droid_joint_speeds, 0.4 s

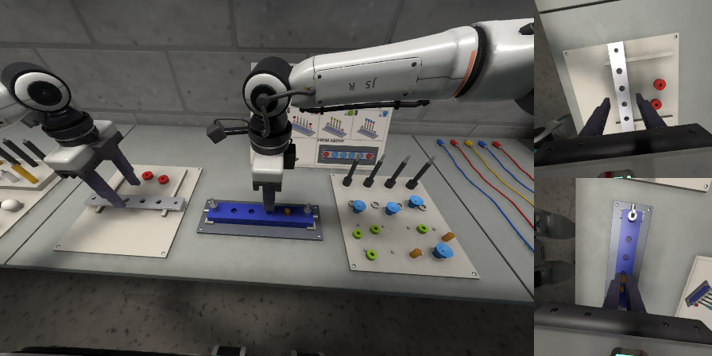R joints 108 9 -104 94 -73 78 -9, 413 15 76, 0 -1 -100, 100 -1 0, 12. L joints 82 70 -77 104 88 -96 -57, 436 377 58, 0 0 -100, 100 0 0, 60. Torso joints 334. Base. Head 3 47. Camera 149 5 444, 68 4 -74, 6 -100 0

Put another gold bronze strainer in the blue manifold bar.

[-0.01, -0.01, 0.00, -0.01, -0.01, -0.01, -0.02, 1.00, 0.00, 0.00, 0.00, 0.00, 0.00, 0.00, 0.00, 0.53, 0.000, 0.000, 0.000, 0.000, 0.00, 0.00]
